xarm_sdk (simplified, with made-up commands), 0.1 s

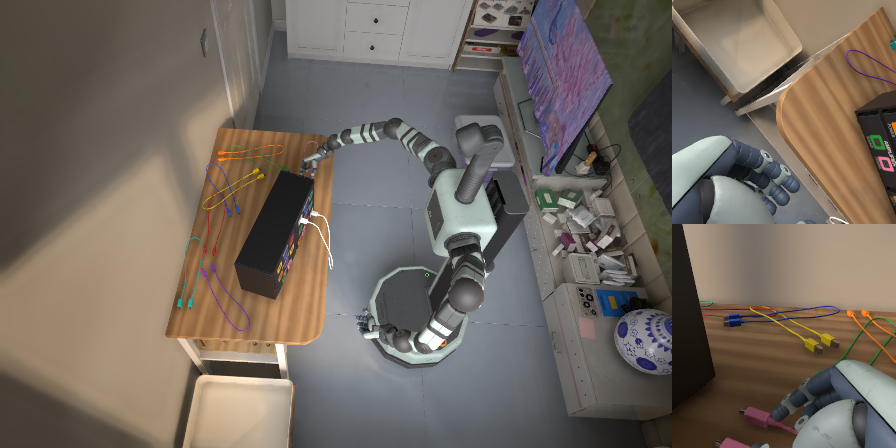R 563 -447 51, 22 72 -66, 95 -30 -1, 13, tips 13 22 105, 13 57 105, 5 37 62, -8 34 55. L 416 305 220, 28 -94 -19, -43 -30 85, 24, tips 12 -21 104, 18 -58 106, 3 -57 105, -10 -58 102. Base. Camera 637 867 1658, -10 -54 -83, -99 9 5
right.set_servo_cartesian([562.9, -447.4, 50.9, -179.0, -48.8, 72.0])
right.set_gripper_position(137)
right.move_thumb(12.8, 21.5, 104.6)
right.move_index(12.9, 57.3, 105.3)
right.move_middle(5.4, 36.9, 61.9)
right.move_ring(-8.2, 34.1, 55.0)
left.set_servo_cartesian([416.3, 304.5, 219.6, 102.5, -28.9, 10.2])
left.set_gripper_position(249)
left.move_thumb(12.4, -21.4, 104.1)
left.move_index(17.6, -57.9, 105.6)
left.move_middle(3.5, -57.3, 105.1)
left.move_ring(-10.4, -57.8, 102.2)
base.move(0.0, 0.0, 0.0)

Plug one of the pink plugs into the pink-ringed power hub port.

right.set_servo_cartesian([564.6, -443.5, 47.9, -179.0, -48.8, 71.9])
right.set_gripper_position(140)
right.move_thumb(13.1, 21.5, 104.4)
right.move_index(12.9, 57.1, 105.3)
right.move_middle(5.3, 37.1, 61.4)
right.move_ring(-8.2, 34.1, 55.1)
left.set_servo_cartesian([416.5, 304.4, 219.5, 102.4, -28.9, 10.2])
left.set_gripper_position(248)
left.move_thumb(12.6, -21.1, 104.1)
left.move_index(17.6, -57.8, 105.6)
left.move_middle(3.5, -57.5, 105.1)
base.move(0.1, -0.1, 0.0)
